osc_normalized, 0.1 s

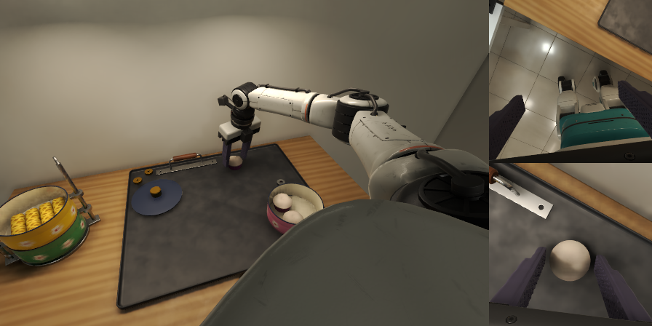R 544 -564 41, 23 -6 -97, -25 -97 0, 67. L 333 69 469, 0 0 -100, 0 -100 0, 128. Base. Head -53 39. Camera 122 -68 552, 47 -62 -63, -79 -61 0

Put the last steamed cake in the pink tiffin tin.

[0.000, 0.000, 0.000, 0.000, 0.000, 0.000, -0.12, 0.000, 0.000, 0.000, 0.000, 0.000, 0.000, -1.00, 0.000, 0.000, 0.000, 0.000, 0.000]
